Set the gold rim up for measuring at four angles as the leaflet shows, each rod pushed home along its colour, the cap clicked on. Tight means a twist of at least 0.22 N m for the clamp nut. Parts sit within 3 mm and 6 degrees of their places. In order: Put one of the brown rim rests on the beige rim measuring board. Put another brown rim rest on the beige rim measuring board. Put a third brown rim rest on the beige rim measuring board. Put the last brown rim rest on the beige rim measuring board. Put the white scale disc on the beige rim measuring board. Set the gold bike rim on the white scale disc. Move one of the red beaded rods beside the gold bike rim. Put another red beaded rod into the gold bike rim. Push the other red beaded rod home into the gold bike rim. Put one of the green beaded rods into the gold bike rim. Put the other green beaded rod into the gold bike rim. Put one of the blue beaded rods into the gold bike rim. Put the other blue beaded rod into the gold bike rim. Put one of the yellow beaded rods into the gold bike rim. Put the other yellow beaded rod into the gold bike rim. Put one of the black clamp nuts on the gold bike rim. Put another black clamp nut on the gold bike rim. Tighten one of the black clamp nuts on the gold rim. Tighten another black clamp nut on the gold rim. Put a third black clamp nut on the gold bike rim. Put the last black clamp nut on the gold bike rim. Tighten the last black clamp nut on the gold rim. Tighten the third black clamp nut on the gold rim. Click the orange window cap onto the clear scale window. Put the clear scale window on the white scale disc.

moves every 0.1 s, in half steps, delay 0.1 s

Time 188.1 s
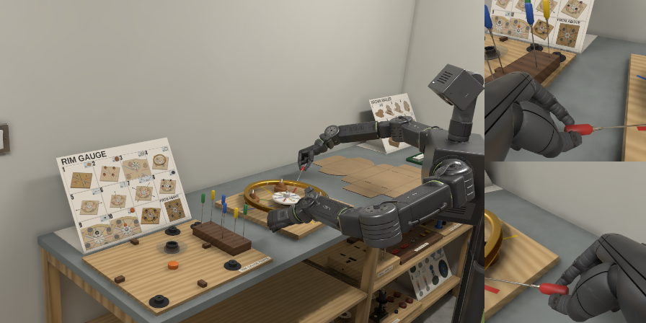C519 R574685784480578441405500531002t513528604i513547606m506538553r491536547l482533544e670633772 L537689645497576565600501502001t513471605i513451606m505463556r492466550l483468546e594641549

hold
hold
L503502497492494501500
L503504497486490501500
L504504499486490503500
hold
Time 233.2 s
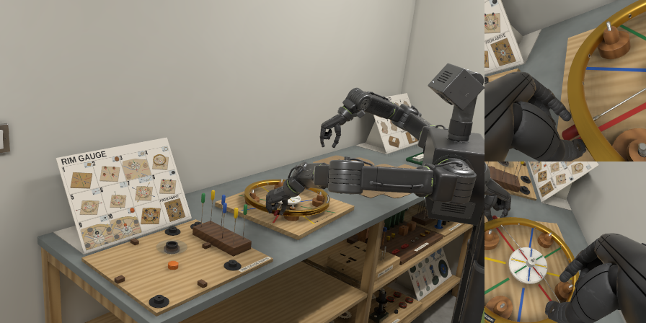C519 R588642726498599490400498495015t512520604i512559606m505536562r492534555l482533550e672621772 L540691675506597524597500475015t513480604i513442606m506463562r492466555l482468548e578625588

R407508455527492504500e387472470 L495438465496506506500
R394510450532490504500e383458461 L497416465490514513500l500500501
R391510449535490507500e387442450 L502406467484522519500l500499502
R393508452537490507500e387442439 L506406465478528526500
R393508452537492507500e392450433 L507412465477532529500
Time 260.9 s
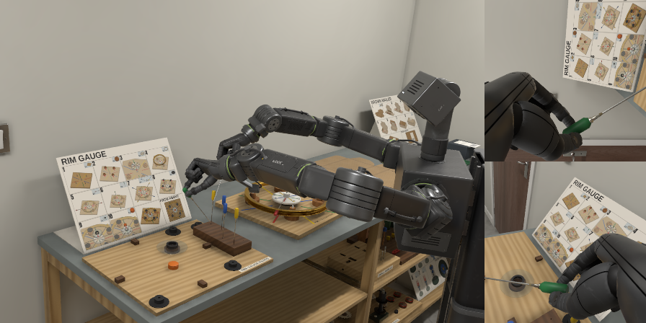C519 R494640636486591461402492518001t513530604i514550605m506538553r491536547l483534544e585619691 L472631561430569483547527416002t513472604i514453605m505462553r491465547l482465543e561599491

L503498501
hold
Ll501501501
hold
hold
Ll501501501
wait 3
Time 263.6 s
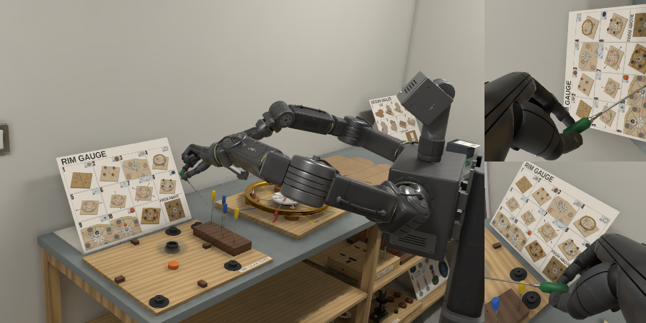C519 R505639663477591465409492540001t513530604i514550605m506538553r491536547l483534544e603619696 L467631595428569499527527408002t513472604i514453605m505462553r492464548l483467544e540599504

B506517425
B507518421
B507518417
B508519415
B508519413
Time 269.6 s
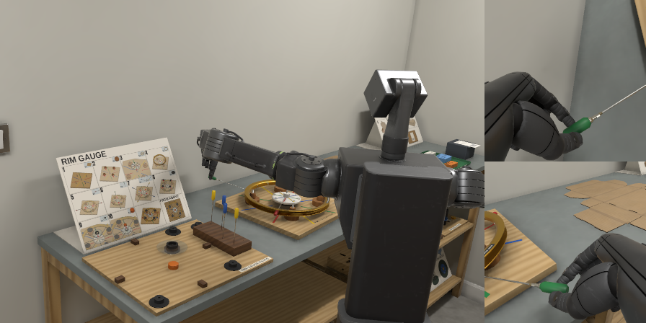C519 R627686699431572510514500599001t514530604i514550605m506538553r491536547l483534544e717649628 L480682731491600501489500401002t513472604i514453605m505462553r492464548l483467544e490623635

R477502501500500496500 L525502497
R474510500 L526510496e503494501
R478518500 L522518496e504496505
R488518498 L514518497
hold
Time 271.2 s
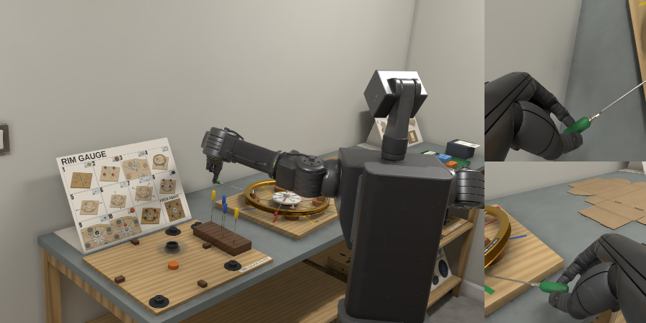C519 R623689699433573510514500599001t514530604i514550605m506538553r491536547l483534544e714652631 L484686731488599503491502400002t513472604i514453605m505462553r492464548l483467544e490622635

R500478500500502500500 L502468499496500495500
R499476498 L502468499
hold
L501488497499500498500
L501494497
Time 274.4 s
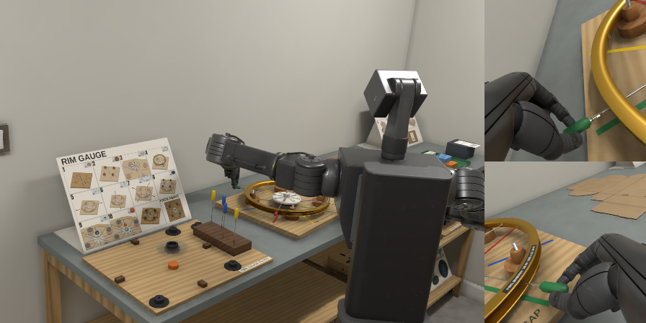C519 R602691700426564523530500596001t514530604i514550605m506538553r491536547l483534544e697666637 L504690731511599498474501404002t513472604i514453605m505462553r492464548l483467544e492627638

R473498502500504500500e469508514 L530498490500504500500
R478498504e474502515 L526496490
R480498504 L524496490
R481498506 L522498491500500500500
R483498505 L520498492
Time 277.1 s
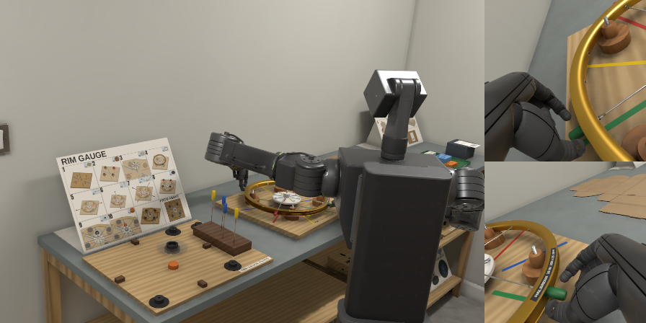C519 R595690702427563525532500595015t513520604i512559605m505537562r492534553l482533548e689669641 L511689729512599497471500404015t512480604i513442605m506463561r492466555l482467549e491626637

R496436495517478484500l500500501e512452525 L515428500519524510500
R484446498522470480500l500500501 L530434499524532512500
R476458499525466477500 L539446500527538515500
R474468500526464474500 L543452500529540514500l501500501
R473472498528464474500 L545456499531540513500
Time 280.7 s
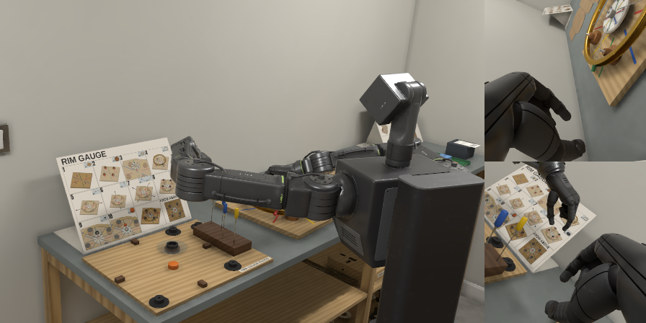C519 R526666660451587502416452525014t513520604i512559605m505536562r492534555l482533550e643628669 L470660665480587545441526424014t512480604i513442605m506464562r492466555l482467550e477623561

B486496563
R504498500501500502500 B488497554
B491498542
B493499530
B496499516
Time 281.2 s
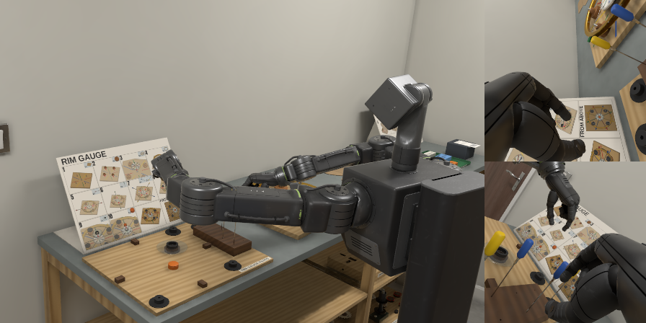C519 R512666637451587492413452508014t513520604i512559605m505536562r492534555l482533550e623628668 L455660631472587540457526414014t512480604i513442605m506464562r492466555l482467550e484623528

hold
hold
hold
hold
R503498497
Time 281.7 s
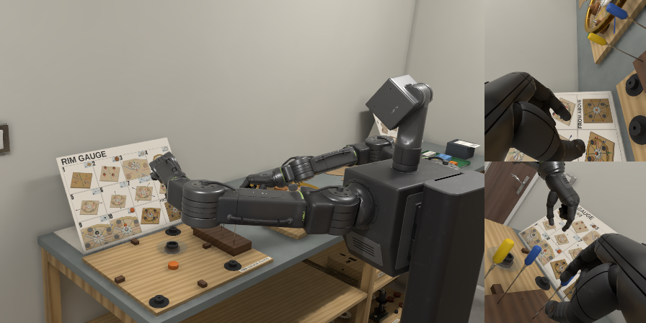C519 R511666635451587491413452506014t513520604i512559605m505536562r492534555l482533550e621628668 L454660628471587540459526413014t512480604i513442605m506464562r492466555l482467550e485623523

hold
hold
hold
R498492494511490500500 L512496508504512509500
R491484488523478499500 L521492515507524519500
R485476484532470498500 L529490523513534527500
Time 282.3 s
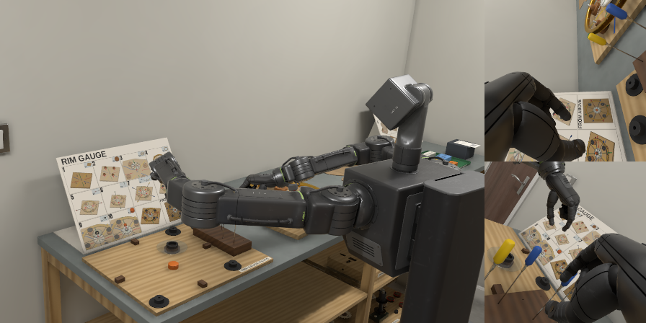C519 R511666635451587492413452505014t513520604i512559605m505536562r492534555l482533550e621628668 L454660628471587540458526413014t512480604i513442605m506464562r492466555l482467550e485624523

R483474485536466499500 L531490524514538529500
R483474485538466498500 L532488526514538531500
R485474484538464498500 L532488526514538531500
R484474483538464498500 L533488528514540531500
R484474483538464498500 L533490528514540531500
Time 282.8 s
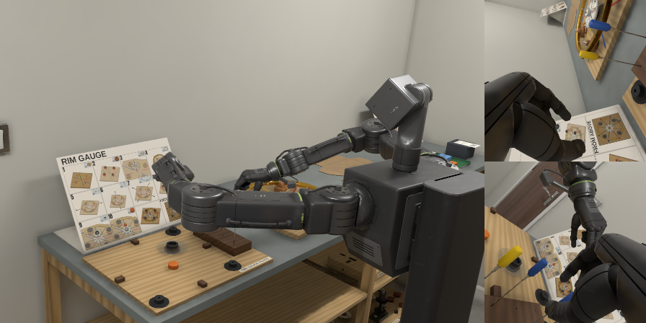C519 R507661632453588502414455475014t513520604i512559605m505536562r492534555l482533550e614612664 L459658634467577555434522429014t512480604i513442605m506464562r492466555l482467550e485627525

R485474484538466498500 L531490529514540531500
R485474484538466498500 L530490527514540529500
R485474484538466498500 L530490527514538529500
R485472484538466498500 L530490527514538529500e499506530
R485474484538466498500e458434416 L530490527514538531500e499506535
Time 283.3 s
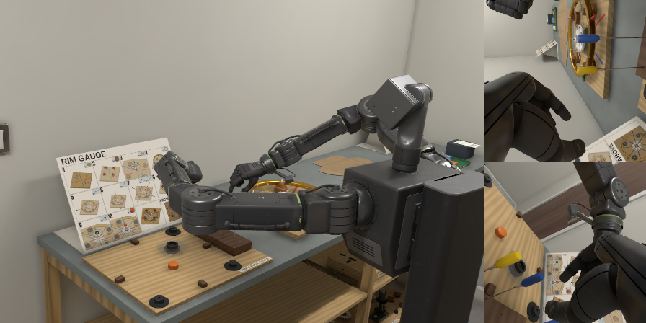C519 R503657629453587513423467445014t513520604i512559605m505536562r492534555l482533550e606593652 L465656639470564570414513451014t512480604i513442605m506464562r492466555l482467550e485630530

R485474484537466496500e463452424 L529488525514538529500
R485476484537466496500e467466438 L523490519511528522500
R485476484537466496500e470478447
R487476484538464498500e474486457
R487478484536466499500e477492464
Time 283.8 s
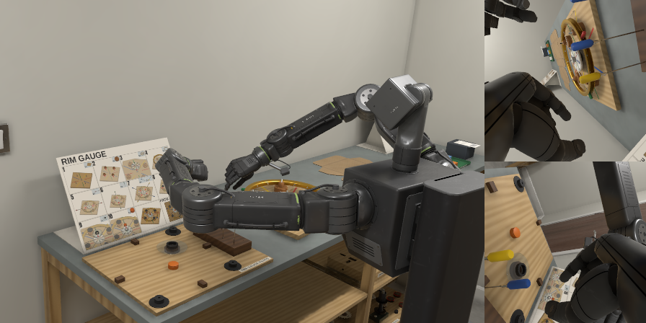C519 R499652627451584523439485422014t513520604i512559605m505536562r492534555l482533550e600582638 L470654644476553581404500472014t512480604i513442605m506464562r492466555l482467550e485631535

R493484488527476498500e484498476
Re488502487
hold
hold
hold
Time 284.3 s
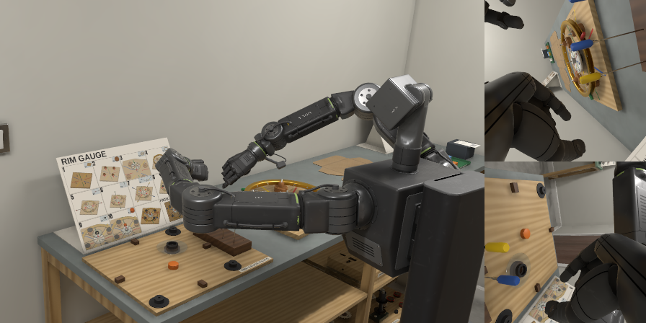C519 R497649625448580529451500413014t513520604i512559605m505536562r492534555l482533550e597581633 L470654644477553582404500473014t512480604i513442605m506464562r492466555l482467550e485631535

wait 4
L504500499
hold
hold
R502498499
hold
hold
hold
R503530497
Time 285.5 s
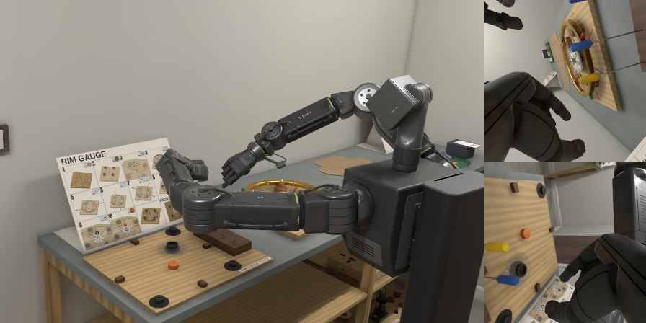C519 R497649625448580529451500413014t513520604i512559605m505536562r492534555l482533550e597581633 L470655644477553582404500473014t512480604i513442605m506464562r492466555l482467550e485631535

R502560495501498502500e485546532
R502582495e482562542
R502580495e484564541
R503568497
R503552497
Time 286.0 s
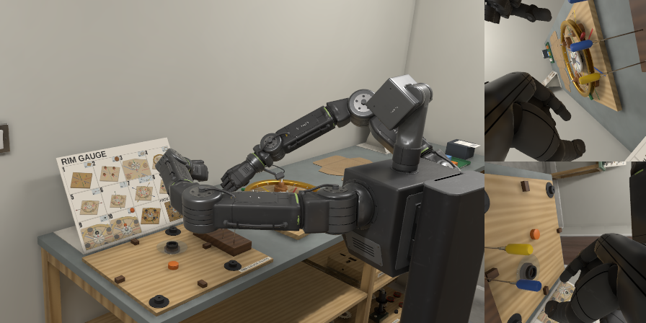C519 R497659624447580529452500412014t513520604i512559605m505536562r492534555l482533550e595588638 L470655644477553582404500472014t512480604i513442605m506464562r492466555l482467550e485631535

R504532499
R504516499
hold
hold
hold
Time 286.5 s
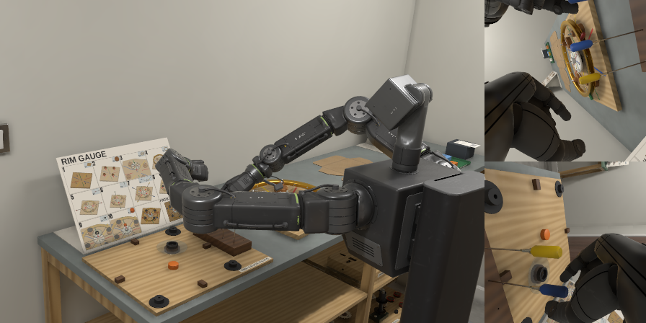C519 R497666624447580529452500412014t513520604i512559605m505536562r492534555l482533550e594593640 L470655644477553582404500472014t512480604i513442605m506464562r492466555l482467550e485631535

hold
hold
R502498499498502501500
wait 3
Rt500504500i500496500
hold
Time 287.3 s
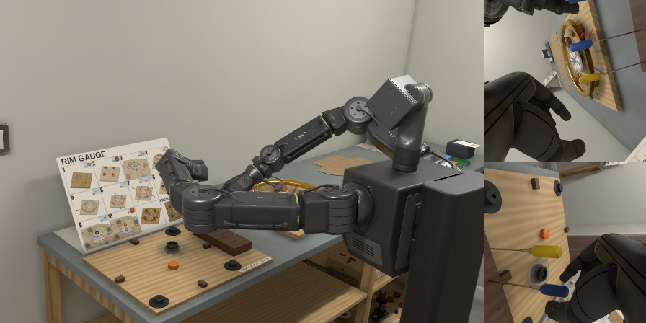C519 R496666624447580529451499413014t513520604i512559605m505536562r492534555l482533550e594593641 L470655644477553582404500473014t512480604i513442605m506464562r492466555l482467550e485631535

Rt500504500
Rt500504500i500496500
hold
Rt500503500i501496500
Rt500503500i501496500
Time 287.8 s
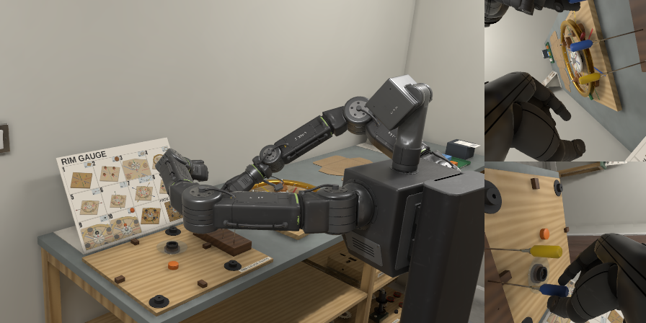C519 R496666624447580529451499413006t513526604i513553605m505537562r492534555l482533550e594593641 L470655644477553582404500473014t512480604i513442605m506464562r492466555l482467550e485631535

Rt499504500i500496500
Rt500504500i500496500
Rt500502499i500497499
Rt501507497i501493497m500500498r500500499l500501499
Rt502511496i502489496m500500497r500500498l501500498
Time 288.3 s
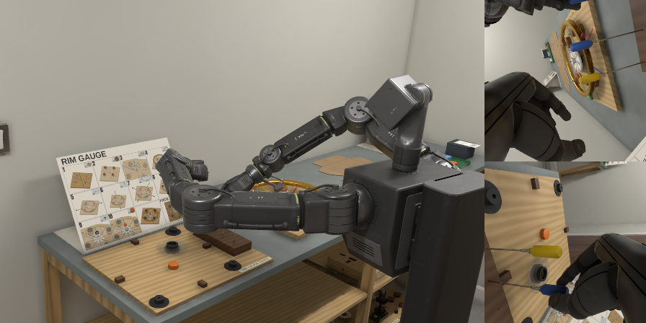C519 R496666624447580529451499413002t512528605i513550606m505537562r492534555l482533550e594593641 L470655644477553582404500473014t512480604i513442605m506464562r492466555l482467550e485631535

Rl501500498
Rm500500497r500500498l501500498
Rr500500498l500500498
Rm500500497r500500498l500500498
hold
Rt501511496m500500497r500500498l500500498
hold
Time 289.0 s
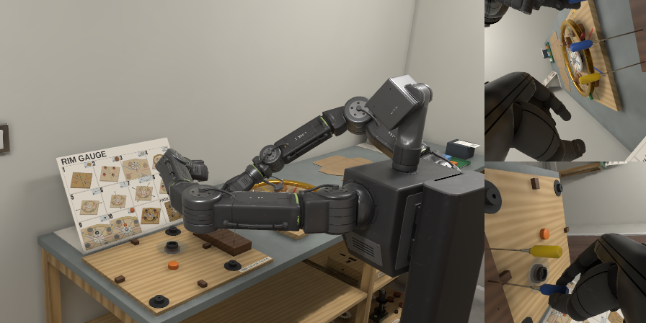C519 R496666624447580529451499413001t513529604i514549605m505537556r492534551l482533546e594593641 L470655644477553582404500473014t512480604i513442605m506464562r492466555l482467550e485631535

R503496501
R503490501m500500498r500501498l500501499e501504504
R503476501e503496503
R504458499e508486499
R510442504498504501500e519476503 L508480499
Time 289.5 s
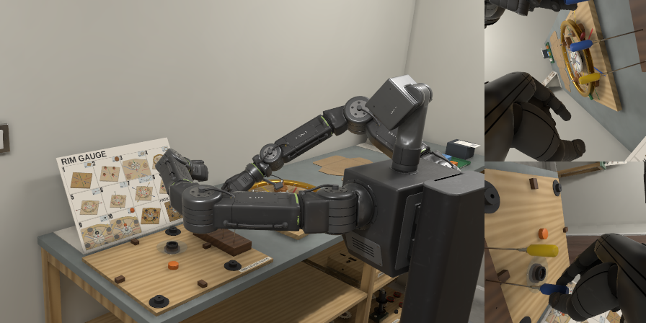C519 R496665624447580529451499413001t513529604i514549605m506537553r492535548l482534544e594593641 L470655644477553582404500473014t512480604i513442605m506464562r492466555l482467550e485631535

R522430517494508500500m500501499r500501499l500501499e536470514 L517448495
R543438537486516501500e555472534 L538426493
R564460558477526503500e572484555 L565424489
R581484578469534504500e586496569 L590444488
R590498585465538503500 L604472486
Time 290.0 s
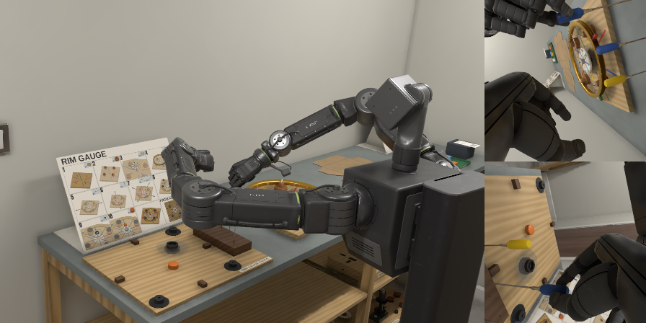C519 R503654630449581528443492418001t513529604i514549605m506538552r492536547l482535543e602587645 L476645643476553582404500472014t512480604i513442605m506464562r492466555l482467550e484628533

R593504588463538504500 L604504484
R593506588465538503500 L593538484
R593508588465538503500 L570550487
R593508588464538501500 L545538493
R593508588462540502500
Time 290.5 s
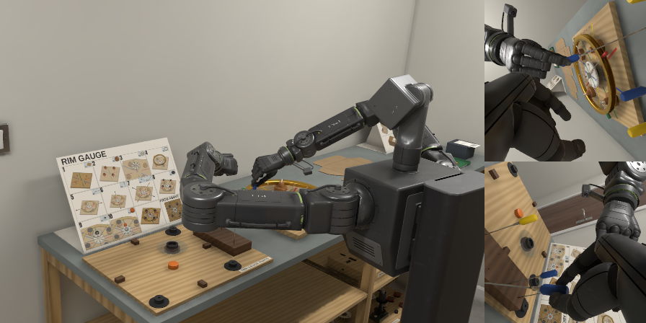C519 R521655647452586520425473440001t513529604i514549605m506538552r492536547l482535543e622590658 L493648640476553582404500472014t512480604i513442605m506464562r492466555l482467550e485626526

R593508588462540502500 L510506498
R593508588465540503500
R593506588465538503500
R593506588465538503500
R593506588465538503500
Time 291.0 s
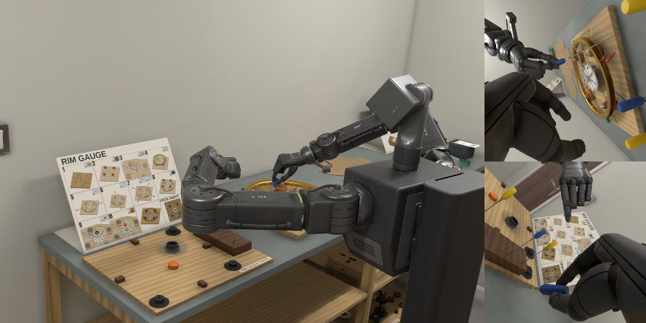C519 R539657664454588511414459470001t513529604i514549605m506538552r492536547l482535543e644596666 L495650640477553582404500473014t512480604i513442605m506464562r492466555l482467550e485627526

R593508588465540503500
R593508588465540503500
R593508588465540503500
R593508588465538503500
R593506588465538503500
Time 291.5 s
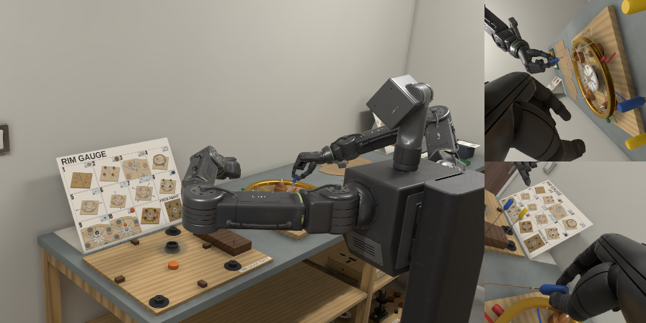C519 R557658681453589501412453505001t513529604i514549605m506538552r492536547l482535543e663601666 L495649640477553582404500473014t512480604i513442605m506464562r492466555l482467550e485627526

R593508588463538504500
R592508586463540504500e558514483
R592508586464540501500e556522484
R592508586464540501500e555524482
R595508587464540501500e550530484
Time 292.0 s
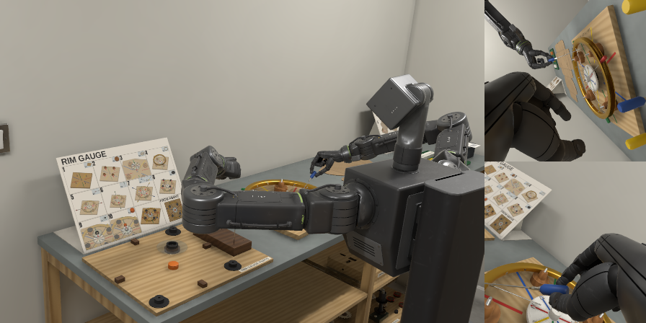C519 R575660698450586492419456539001t513529604i514549605m506538552r492536547l482535543e676605663 L495649640477553582404500473014t512480604i513442605m506464562r492466555l482467550e485627526

R595508587465540503500e545528484
R595508587465540503500e536528488
R592508586465540503500e529526491
R592508586465540503500e519522494
R592508586465540503500e514520497
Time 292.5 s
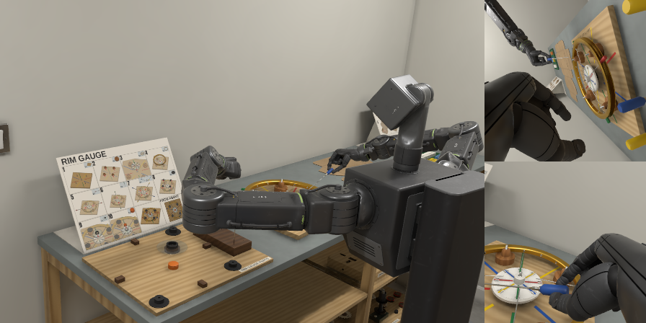C519 R593662715445582485434468568001t513529604i514549605m506538552r492536547l482535543e685611660 L495649640477553582404500473014t512480604i513442605m506464562r492466555l482467550e485627526

R592508586465540503500e504512500
R594506585465540503500e500514504
R594508585464540501500e496518506
R592508586464540501500e491526510
R592508586464540501500
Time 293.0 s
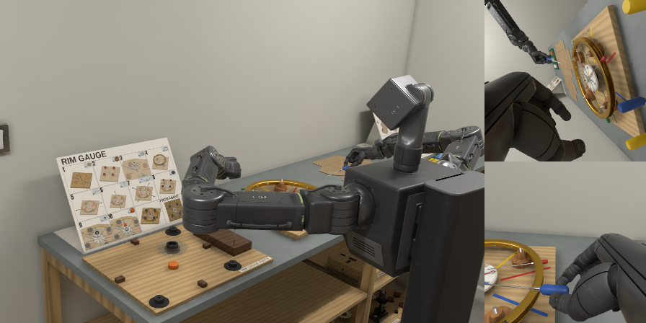C519 R611663732438576481456486589001t513529604i514549605m506538552r492536547l482535543e688614659 L495649640477553582404500473014t512480604i513442605m506464562r492466555l482467550e485628526

R578506570471534503500
R552504544
R523500519
hold
hold
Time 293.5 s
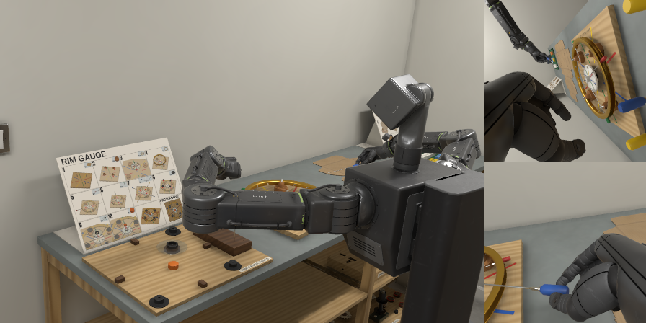C519 R623665743433572480472500596001t513529604i514549605m506538552r492536547l482535543e685617661 L495649641477553582404500473014t512480604i513442605m506464562r492466555l482467550e485627526

Rt502510498i502489496
hold
hold
hold
R498498494 L499500496
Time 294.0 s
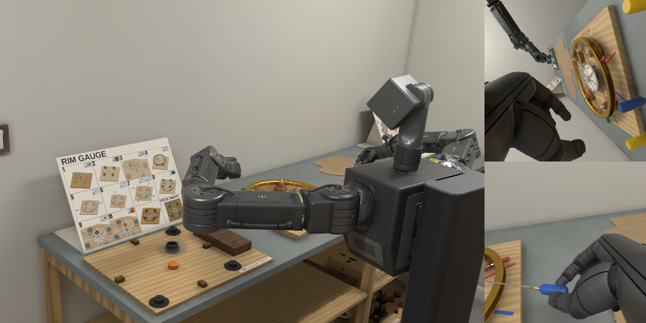C519 R623665743433572481472500596001t513529605i514549605m506538552r492536547l482535543e685617661 L495649640477553582404500473014t512480604i513442605m506464562r492466555l482467550e485627526

L497500497
hold
hold
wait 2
Rt501510496l501499501
hold
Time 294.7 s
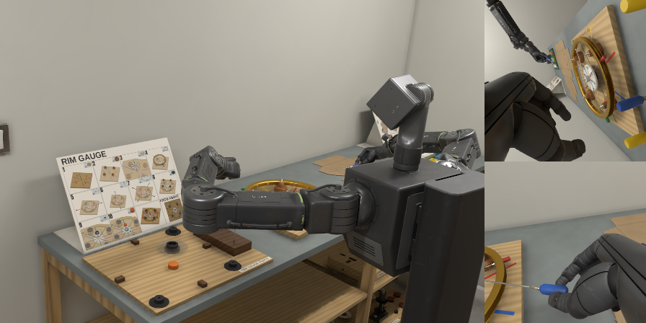C519 R622665743433572481472500596001t513529605i514549605m506538552r492536547l482535543e685617661 L494650640477553582404500473014t512480604i513442605m506464562r492466555l482467550e485628526

hold
Rl501499501
hold
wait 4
L503530497
L503560497
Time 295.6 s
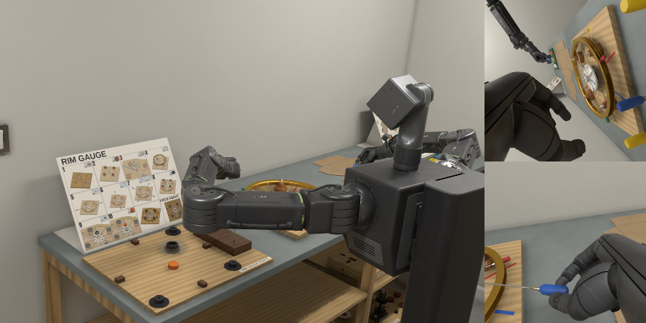C519 R622665743433572481472500596001t513529604i514549605m506538552r492536548l483533544e685617661 L494650640477553582404500473014t512480604i513442605m506464562r492466555l482467550e485628526

L505580496e501526502
L502578495e501522502
L502566495e501518502
L500552496e501518502
L501534497e500514506
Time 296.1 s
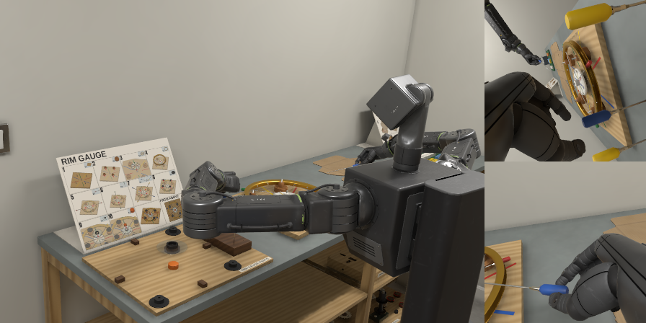C519 R622665743434572481472500596001t513529604i514549605m506538552r492536548l483533544e685617661 L495662640477553582404500473014t512480604i513442605m506464562r492466555l482467550e485632526

Le500510506
hold
hold
hold
hold
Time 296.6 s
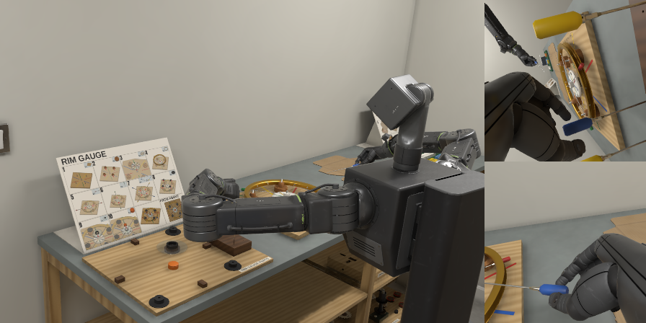C519 R622665743433572481472500596001t513529604i514549605m506538552r492536548l483533544e685617661 L495667640477553582404500473014t512480604i513442605m506464562r492466555l482467550e485633526

Lt500495500i500504500
hold
Lt500495500i500504500
Lt500496500i500504500
Lt500496500i500504500
Lt500496500i500504500
